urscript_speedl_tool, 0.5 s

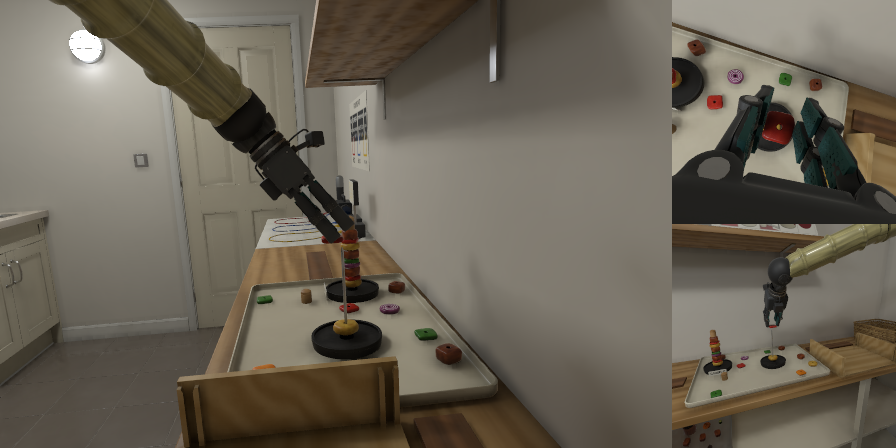R -10 123 704, 61 79 7, 11 0 -99, 35. Camera 343, -1 17 98, 100 5 0

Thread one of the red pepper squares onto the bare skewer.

speedl(in_tool([0.011, -0.001, 0.032, 0.00, 0.00, 0.00]), a=5)
rq_move(180)
